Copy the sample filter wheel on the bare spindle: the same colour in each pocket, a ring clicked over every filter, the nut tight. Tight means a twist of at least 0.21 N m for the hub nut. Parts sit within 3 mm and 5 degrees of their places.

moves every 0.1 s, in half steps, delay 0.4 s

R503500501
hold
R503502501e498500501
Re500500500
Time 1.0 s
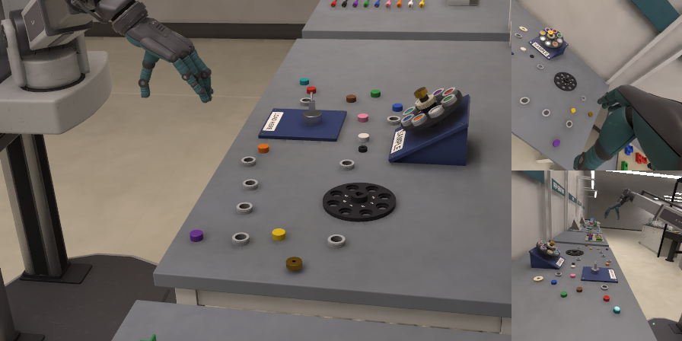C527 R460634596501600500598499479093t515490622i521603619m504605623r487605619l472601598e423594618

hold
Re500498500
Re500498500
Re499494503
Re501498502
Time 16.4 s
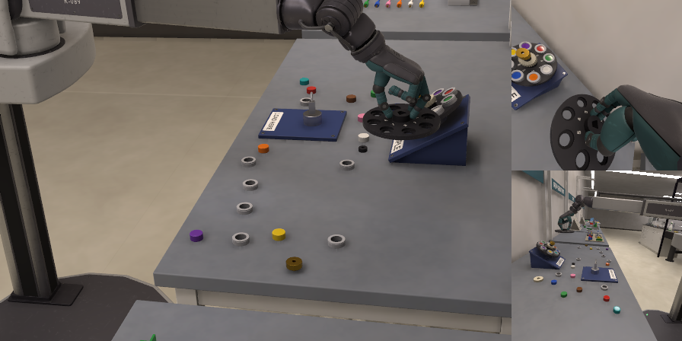C527 R561659620500600500600500497028t514526622i524568623m506570623r492529566l483531559e511611628

B492538500
B494526500
B497512500
hold
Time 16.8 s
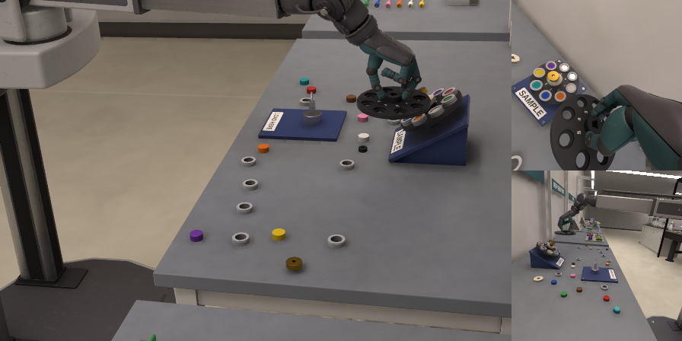C527 R561659643500600500600500497028t514526622i524568623m506570623r492529566l483531559e511611650

hold
hold
hold
hold
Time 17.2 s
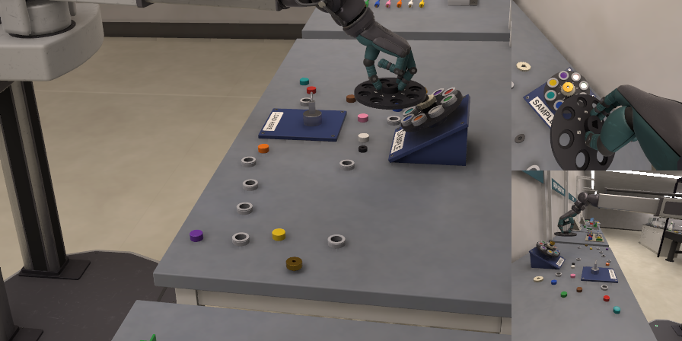C527 R560659652500600500600500497028t514526622i524568623m506570623r492529566l483531559e511611661

hold
R491498516500518500500t501508498m500494498r499501498
R481498535500536500500
R472498553500550500500
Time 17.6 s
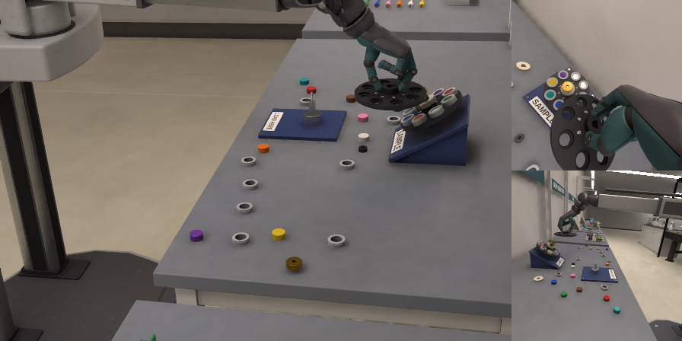C527 R561659652500600500600500497028t514526622i524568623m506570623r492529566l483531559e511611661

R469498560498560501500
R465498563498566501500
R465498563498566501500
R465498563500566500500
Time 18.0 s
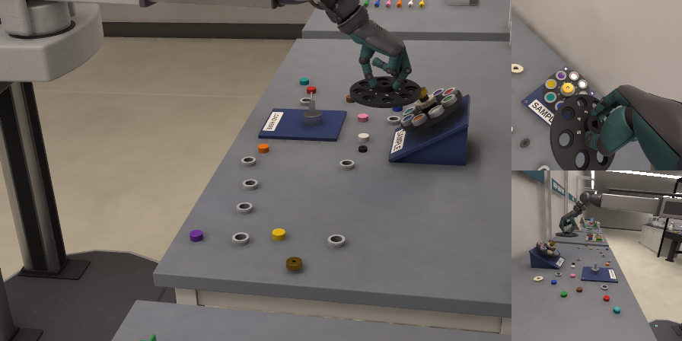C527 R558659656500600500598500480028t515526622i524568623m507569623r492529566l483531559e509611668

R465498563500566500500
R465500563499566503500
R465500563499568503500
R465498563499568503500
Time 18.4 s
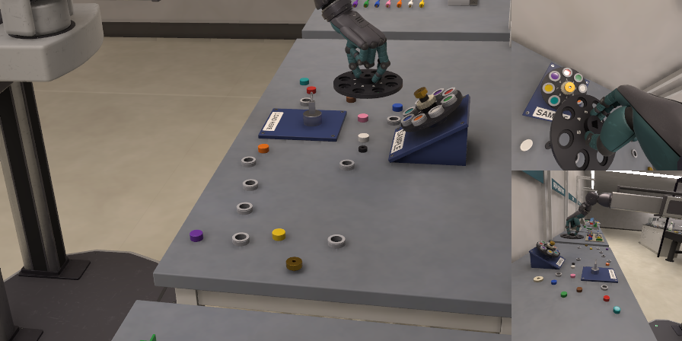C527 R550659670501600500578500438028t515526622i524568623m507569623r492530566l483531559e503611690

R465498563499566503500
R467498563501566502500
R467500563501566502500
R465500562501566502500
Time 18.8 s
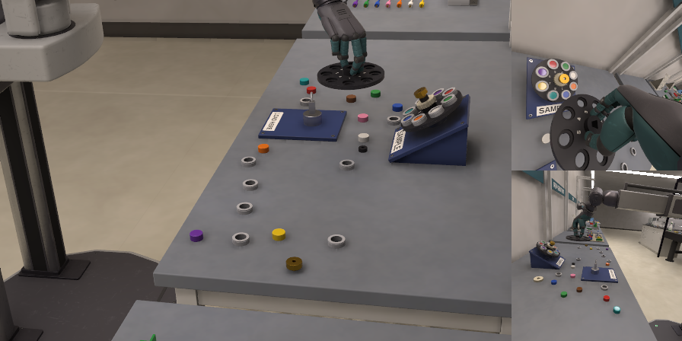C527 R543659683501600500540500408028t515526622i524568623m507569623r492530566l483531559e504611711

R465504562501566502500
R465514563501568504500
R467530561501566504500
R469550556501560502500
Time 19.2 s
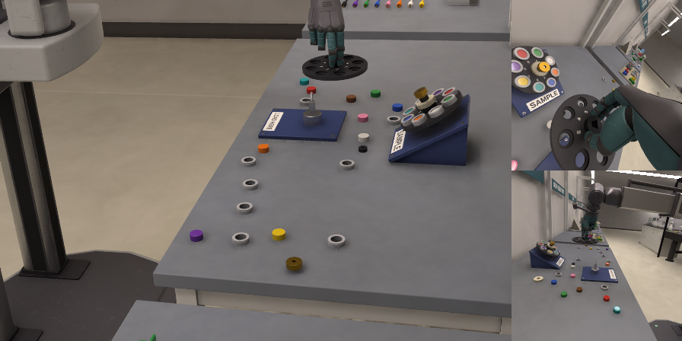C527 R536659696501600500493500400028t515526622i524568623m507569623r492530566l483531559e508611726

R474564546501550502500
R484566531503534503500
R493558515503518503500
R498536505
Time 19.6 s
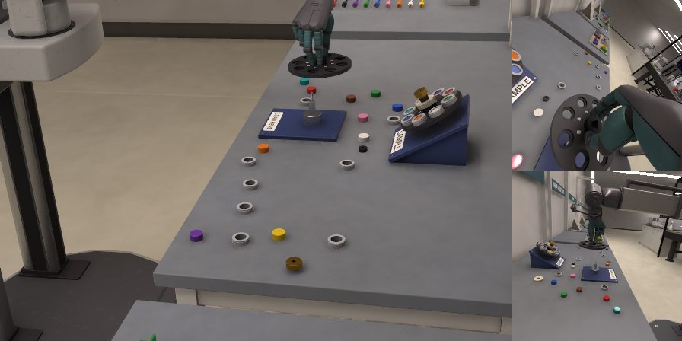C527 R528664709501600499448500415028t515526622i524568623m507569623r492530566l483531559e514614736

hold
R499500498
hold
hold
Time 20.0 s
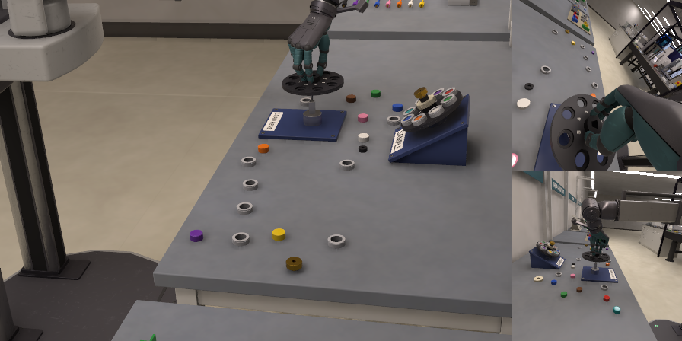C527 R525677715500600500431500428028t515526622i524568623m507569623r492530566l483531559e517625739

R497500491t499508498m499494498r500500498
R493502486501500502500
R493504488
R498506494
R501516497
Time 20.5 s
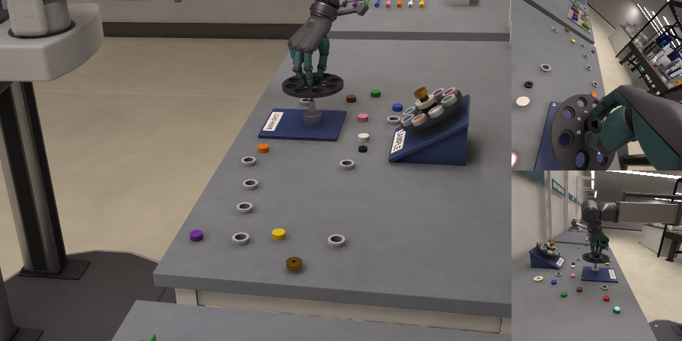C527 R525677715500600500431500428028t515526622i524568623m507569623r492530566l483531559e517626739

R502526499
R500530500
R500528500
R499528498
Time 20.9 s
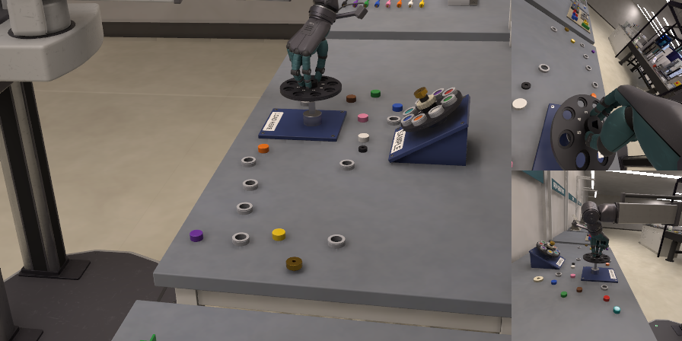C527 R524679713499600500431500428028t514526622i524568623m506569623r492529566l483531559e516627738

R499526498
R499524498
R499524498
R499524498
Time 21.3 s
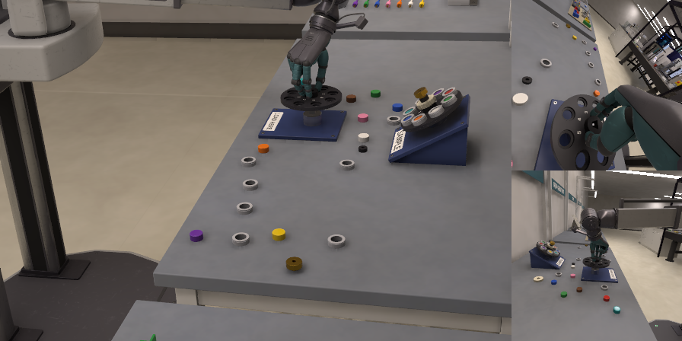C527 R524685714499600500431500428028t514526622i524568623m506569623r492529566l483531559e516632738

R500520500
R500510500
hold
hold
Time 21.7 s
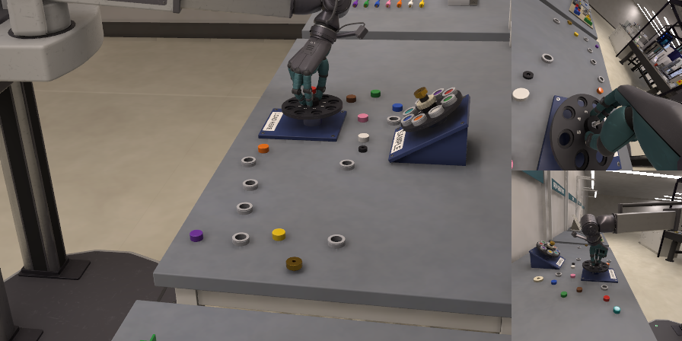C527 R524691713499600500431500428028t514525622i524568623m506569623r492529566l483531559e516637738

R499500498t500504499i500499500m500497499r500500499
Rt500501500i500501500m500501500r500500501l500500501
Rt500499500r499500500l499500500
Ri500501500m500501500r500500499l500500499
Rt500499500i500501500m500501500r500500499l501500500
Rt500499500i500501500l501500500
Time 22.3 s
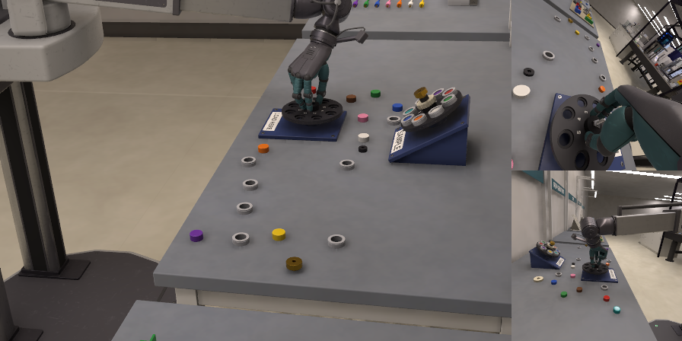C527 R524693713499600500431500428029t515525622i524568623m506569623r492529566l483531559e516640738

R500498500t500496500i500504500m500503500
R500492500
R501466497t500498500i500504500r500500503l500500502
R497438492i500502500r500499506l500501508
R476428475t500501500r500499506l500500505
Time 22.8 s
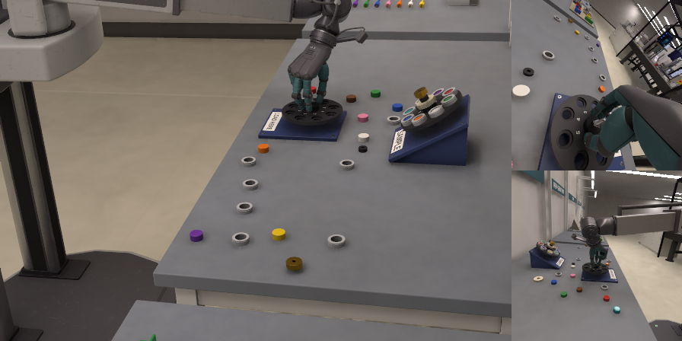C527 R524693713499600500431500428032t515523622i524570623m506571623r492529566l482531558e516640738

R451434452500498500500i500499500r499500505l501500506
R427458428r499501503l500500505
R414484414500498500500r499501503
R411516413500496500500r500501502
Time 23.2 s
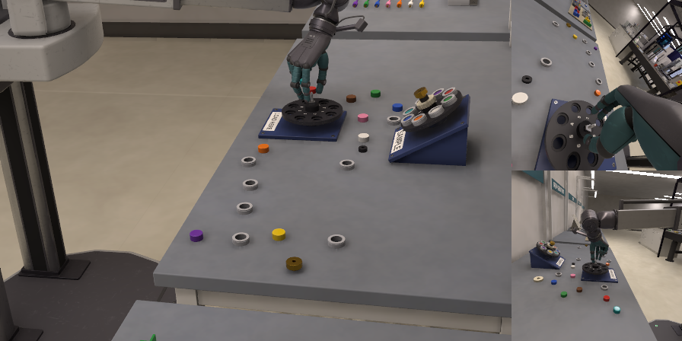C527 R523684713499600500431500427038t514520622i524574623m506573623r492529570l482531563e516634737

R418538419r500501502l500501502
R435560438498498501500r500501502l501501502
R457574456r500501502
R476574475l500501502
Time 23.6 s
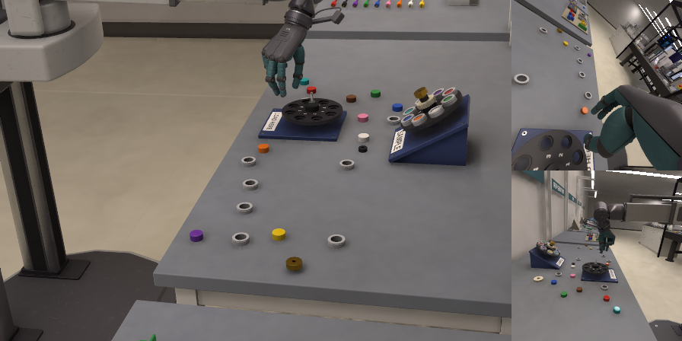C527 R507677698500600501432501426037t515521622i524573623m506574623r491530575l482531568e502625726

R489562487
R496536495
hold
hold
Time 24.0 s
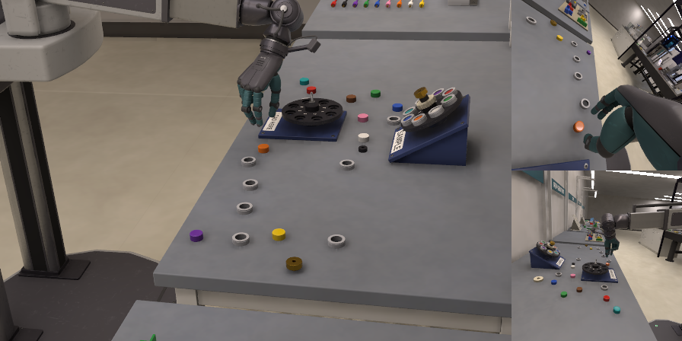C527 R495690686500600500433500425037t515521622i524573623m506574623r492531578l482532570e488635716

R502500499
hold
hold
R503500501
hold
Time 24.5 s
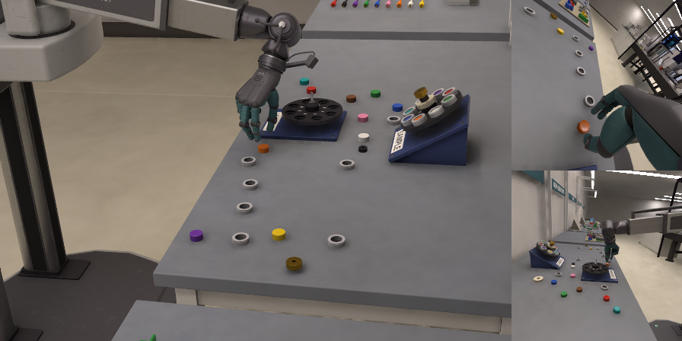C527 R494696685500600500433500425037t515521622i524573623m506574623r492531578l482532571e487642715

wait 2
R501512496500498500500t501502500i500497500m501499500
R501524491t501507498i499494499m500496499r500500497l501500498
R501528491t500502500i500498500m500498500r500500499l501500500
R501526496t500501500
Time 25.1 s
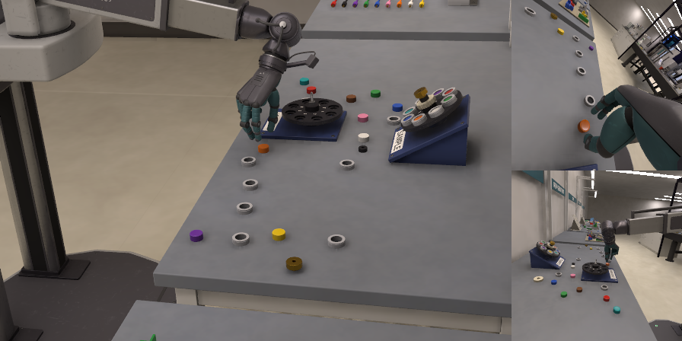C527 R495696685500600500433500425037t515521622i524573623m506574623r492531578l482532571e487642715

R501520497
R502514499
hold
Rm500499500
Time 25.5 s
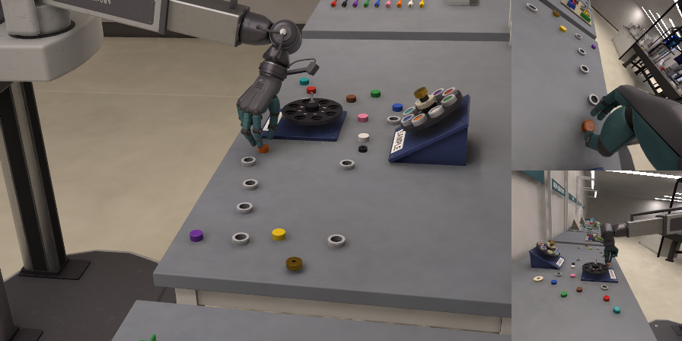C527 R495701684500600500434500425030t515525622i524570623m506571623r492531577l482532570e487645714

hold
hold
Rt500503500i500494500m500496500
Rt500505500i500493500m500495500
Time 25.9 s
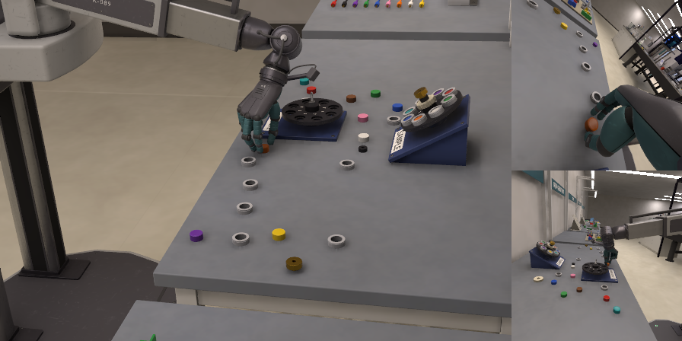C527 R495703684500600500434500425032t515524622i524571623m506571623r492531578l482532570e487648714

Rt500505500i500492499m500495500
Rt500505500i500493499m500495500
Rt500504500i500495499m500495500
Rt500499500i500501500m500495500
Rt500502499i499501500m500499499
Rt501506498i499499500m500498499r500500498l500500499
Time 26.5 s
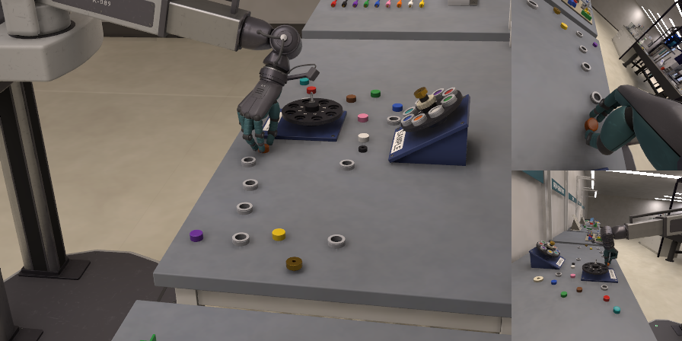C527 R495703684500600500434500425022t515528622i524564623m506566623r492531578l482532570e487648714

R501486497r500499496l501500497
R501460497l501499496
R509436507t500504499m500497499r500499496l501499496
R526422525r500499496
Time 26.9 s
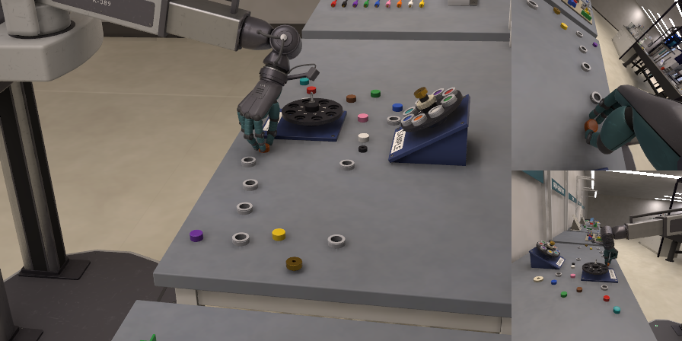C527 R495703684500600500434500425019t515528622i524562623m506562623r492531578l482532570e487648714

R550432544l501500498
R570458560
R576484564r500500497
R571504562
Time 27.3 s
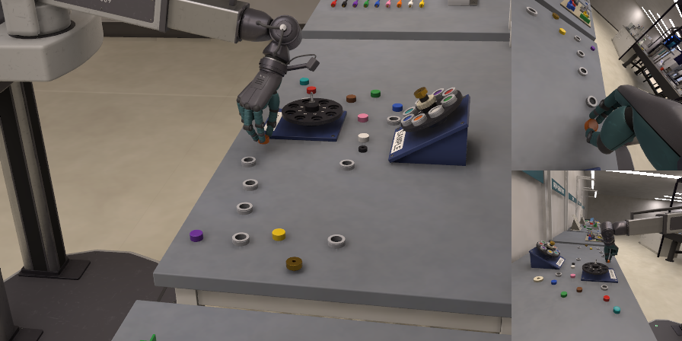C527 R495695684500600500434500425018t515530622i524562623m506563623r492530574l482531566e487641714

R553518547
R534530528
R517530513
hold
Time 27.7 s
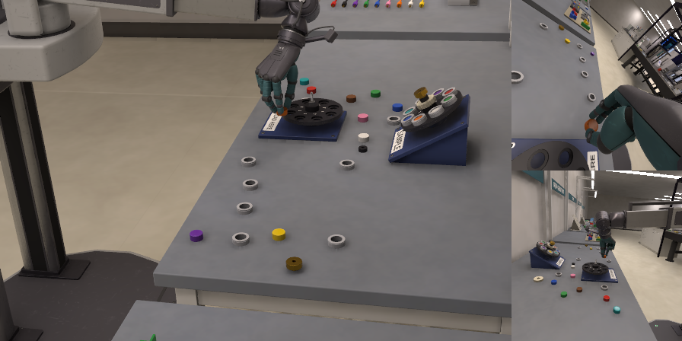C527 R508685696500600500434499425018t515530622i524562623m506563623r492530572l483531564e499633724

hold
R499500498
hold
hold
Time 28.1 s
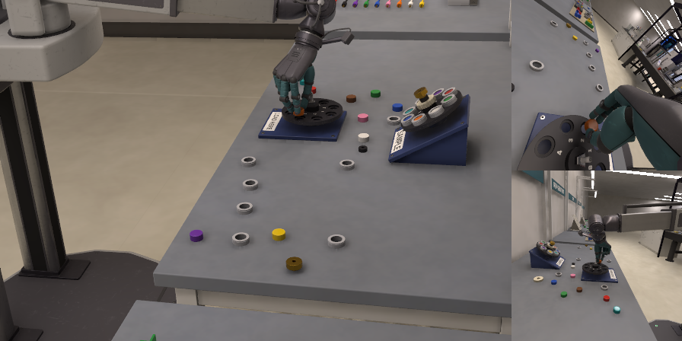C527 R516690703499600500434499425018t515530622i524562623m506563623r492530571l483531563e507638730

R501500496
R501504496
R499508496
R499510498
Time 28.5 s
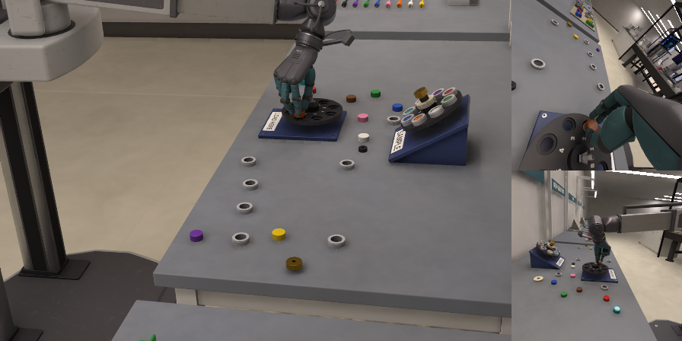C527 R516691703500600500434500425018t515530622i524562623m506563623r492530571l483531563e507638730

R499510498
R502508499
hold
hold
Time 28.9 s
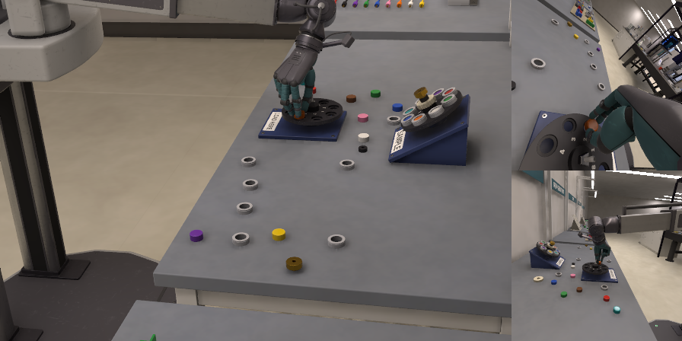C527 R516692703500600500434500425018t515530622i524562623m506563623r492530571l483531563e507639729

R499500498
hold
hold
Rt499503499m500499499r500500499
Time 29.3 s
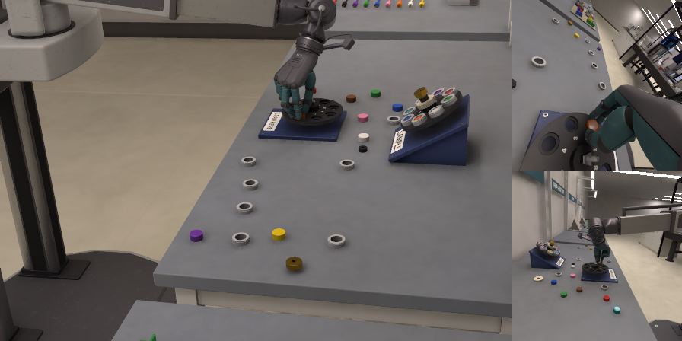C527 R516693703500600500434500425018t515530622i524562623m506562623r492530571l483531563e507640729

R499500498500498500500t500501500i500499500m500499500
Rt500499500i500501500m500501500r499500500
R502500499500498500500r499500500
R502500499500498500500t500499500i500502500m500501500r500500499
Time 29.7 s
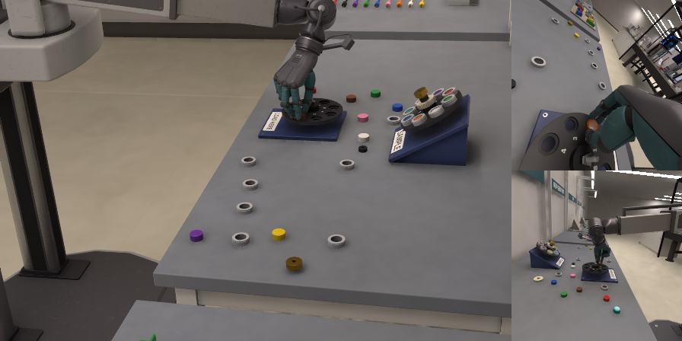C527 R516693703500600500434500425018t515530622i524562623m506562623r492530571l483531563e507640729

Rt500499500m500501500r500500499
R499498498500498500500t500497500i500503500m500503500
R501494497500496500500t500495500i500508500m500507500r500500502l500500502
R511474496500494500500t500496500i500507500r500501503l500500504
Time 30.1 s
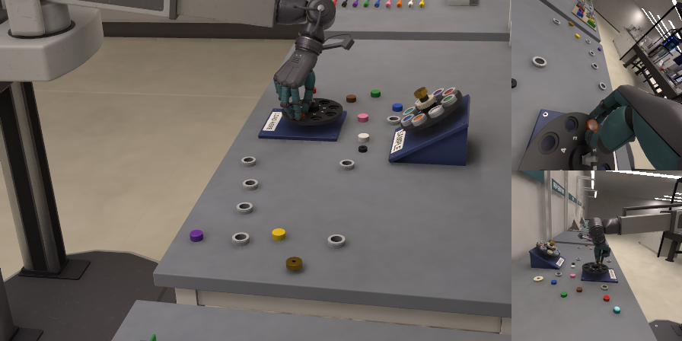C527 R516693703500600500435500424020t515528622i524563623m506564623r492530571l483531563e507640730

R528456490500492500500t500498500l500500504
R563460480500482500500r499501503l500500504
R595478468502472499500r499501503l500501502
R614494461500466500500l500501502
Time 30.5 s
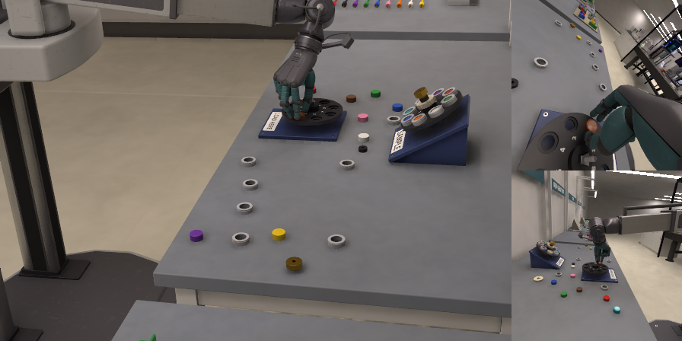C527 R516692703500600500437500422029t515525622i524568624m506568623r492530572l482531564e507639730

R614506461499466498500r500500502l500501502
R601524468499470498500r500500501l500501502
R582540473499476498500t500501500
R555548480499482498500
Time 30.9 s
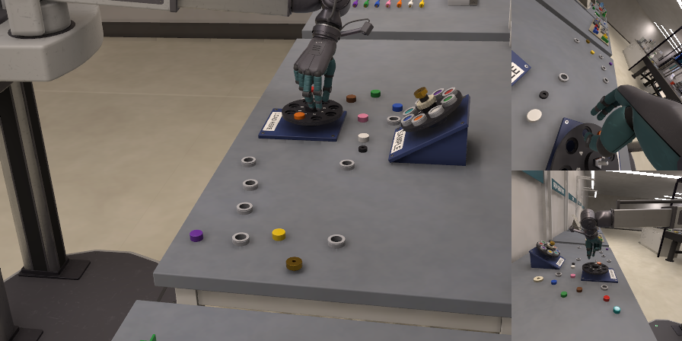C527 R531685698499600500449500414032t515524622i524571623m506571623r491531577l482531568e516633728

R530548489
R511532496501496497500
R503512497
hold
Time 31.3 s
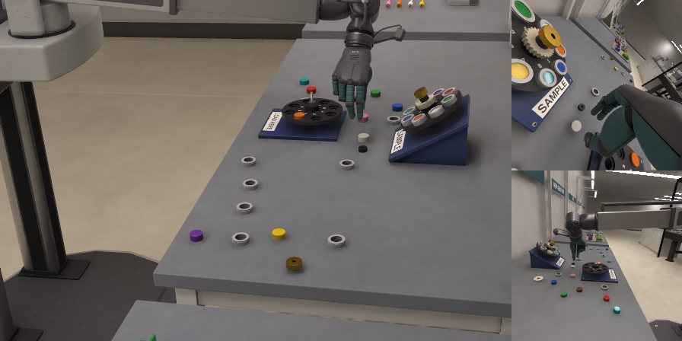C527 R551691692499600500467500406032t515524622i524571623m506571623r491531578l482532570e531637723

hold
hold
hold
hold
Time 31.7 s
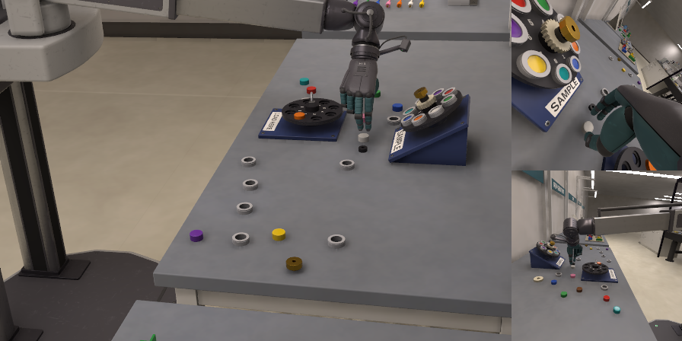C527 R553696691500600500470500405032t515525622i524571623m506571623r491531578l482532570e534643722

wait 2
R494510496
R489522493
R492528495498500501500
R496526495
R499520498
R499514498
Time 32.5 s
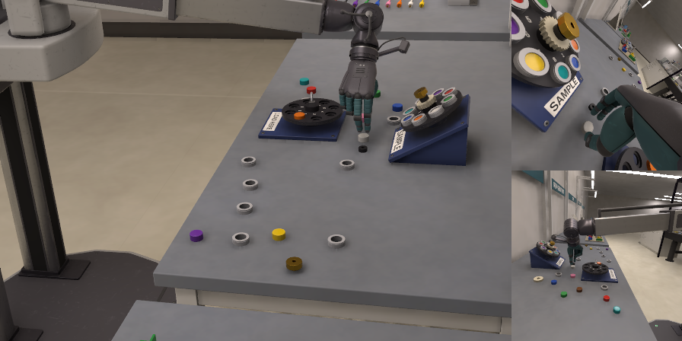C527 R552697691500600500470500405032t515525622i524571623m506571623r491531578l482532570e533644722

hold
hold
hold
Rt500504500i500495500m500496500
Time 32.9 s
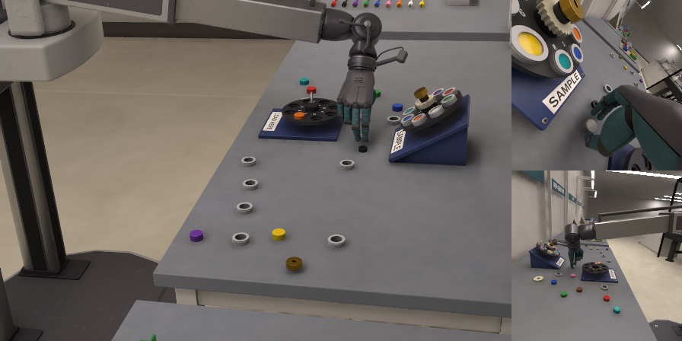C527 R551703690500600500470500405032t515525622i524571623m506571623r491531578l482532570e532648722

Rt500505500i500494500m500494500
Rt500505500i500493500
Rt500505500i500493500m500494500
Rt500504500i500494499m500494500
Rt500499500i500499500m500494500
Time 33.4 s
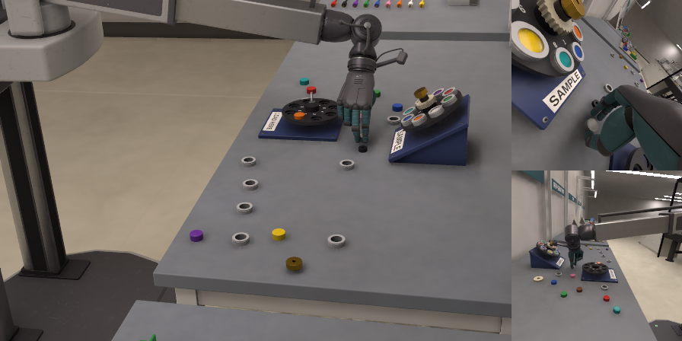C527 R551703690500600500470500405028t515526622i524569623m506569623r491531578l482532570e532649722

Rt500503499i500498500m500499499
Rt501507498i499498500m500499499r500499497l501500498
R500484500r500499496l501499497
R500452500i499497499m500497499r500499496l501499496
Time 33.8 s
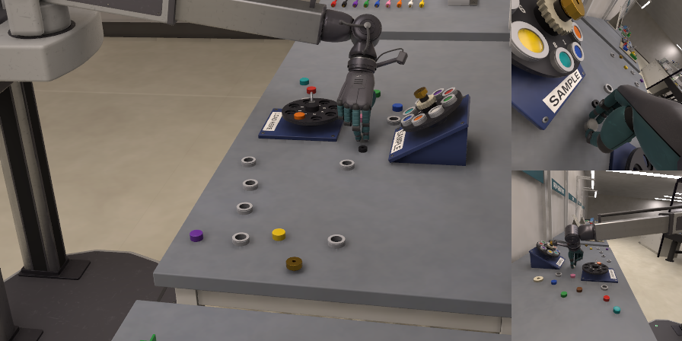C527 R551703690500600500470500405018t515529623i524562623m506562624r491531578l482532570e532649722

R485428505r500499496l501499497
R459418515r500499496l501500497
R434432524
R422460530r500500497
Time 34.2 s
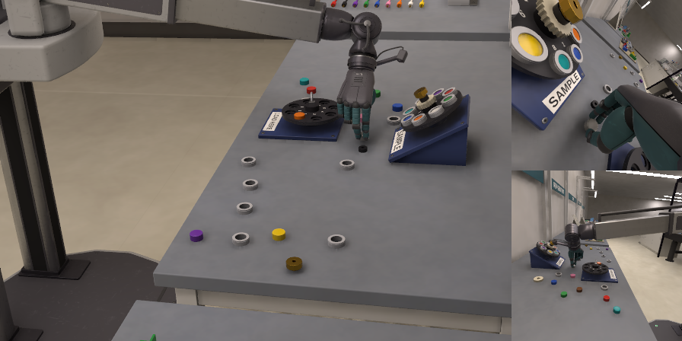C527 R551701690500600500470500405018t515530622i524563623m506563623r491531576l482532568e532648722

R420488531
R425504529
R440520524
R461534516
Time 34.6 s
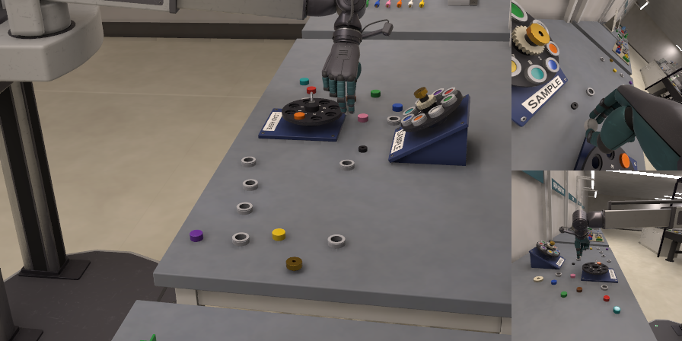C527 R541686694500600500470500405017t515530622i523563623m506562623r492530572l482531564e524635724

R481532507
R494518500
R499504498
hold
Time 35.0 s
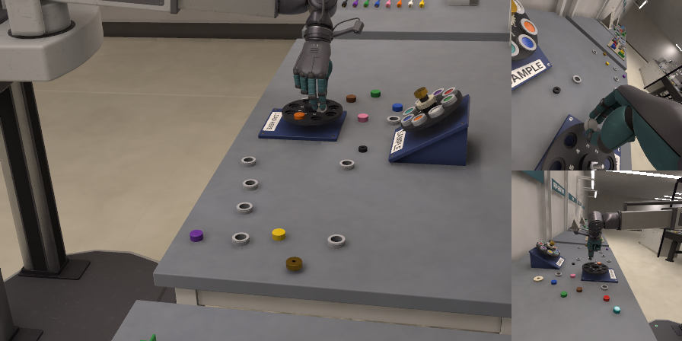C527 R527688700501600499470500405017t515530622i523563623m506562623r492530571l482531564e508635730

hold
R500500500
R498502501
R498506501
R500508500
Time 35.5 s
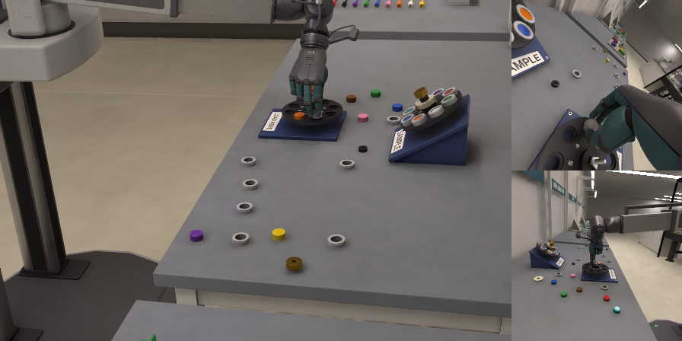C527 R526691700500600500470500405017t515530622i523563623m506562623r492530571l482531564e506638731

R501508497
R499508498
R499506498
hold
hold
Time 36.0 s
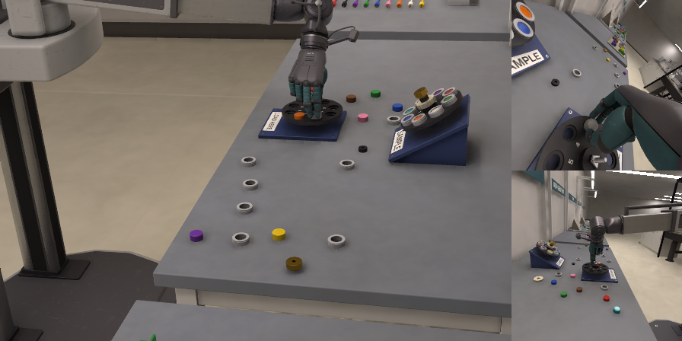C527 R525692701500600500470500405017t515530622i523563623m506562623r492530571l482531564e506639731

hold
Rt500503499i500498500m500499499
Rt500501500i500501500m500501500r500501500
R502500499500498500500t500499500r500499500
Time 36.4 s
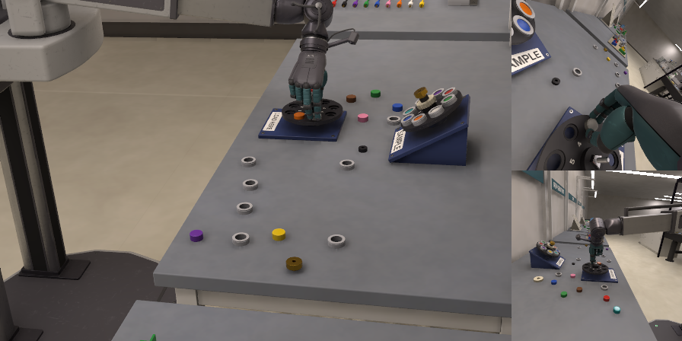C527 R525693701500600500470500405017t515530622i523563623m506562623r492530571l482531564e506640731

Rt500499500i500501500r500499500
R499500498500498500500t500499500m500501500r500500499
R499500498502498499500t500498500i500502500r500500499
R499498498502498499500t500495500i500507500m500505500r500501500
R502492499500498500500i500509500m500507500r500501503l500500502
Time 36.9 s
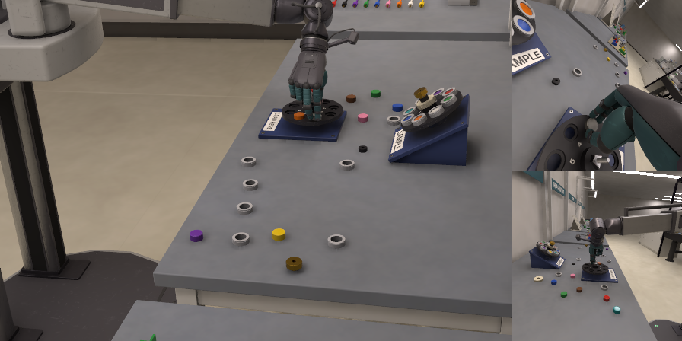C527 R525693701500600500471500404019t515530622i524564623m506564623r492530572l482531564e506640731

R503468501i500504500
R507440508500496500500r499501503l500500502
R525428534500490500500r499501503l500501502
R546432562500484500500l500500504
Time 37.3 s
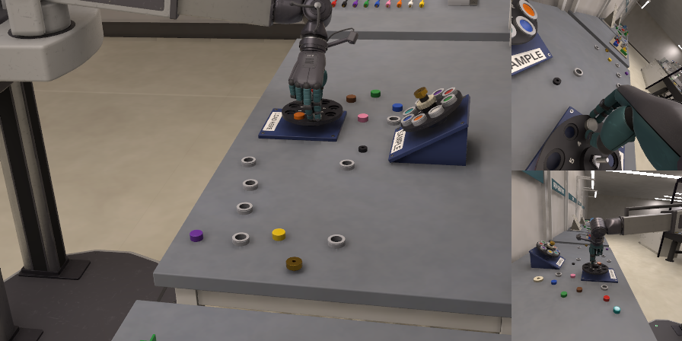C527 R525693701500600500472500404024t515527622i524566623m506565623r492530572l483531564e505640731

R565454587500478500500r500500502l500501504
R573478597500476500500
R575494601500474500500l500501502
R573500603502474499500
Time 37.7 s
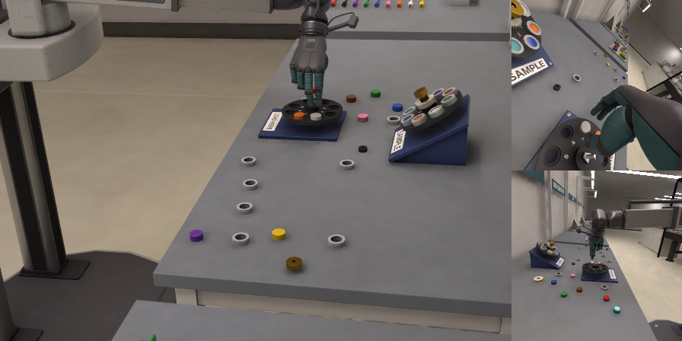C527 R527683704500600500476500403032t515524622i524571623m506571623r491531576l482531566e506631734

R573502603502474499500
R575504601502474499500
R571520596502476499500
R565540587502478499500
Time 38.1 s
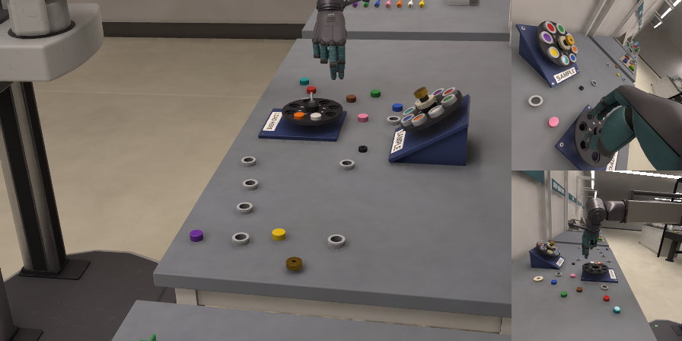C527 R542676724500600499492499400032t515524622i524570623m506571623r491531578l482532570e515625751

R550562569502482499500
R533574545502488499500
R517572524502494499500
R508560510501496497500
